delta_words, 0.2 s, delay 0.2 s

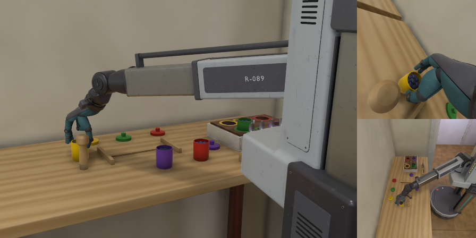R -311 403 1201, -1 100 0, -85 -1 52, 62, tips 15 10 122, 24 87 123, 6 86 123, -9 31 78, -18 32 70. Base. Camera 464, 0 26 97, 100 -2 0

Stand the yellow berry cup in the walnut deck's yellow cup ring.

R down 6 close 10t500503500i500493500m500492500r500500499l500500500 B500500500
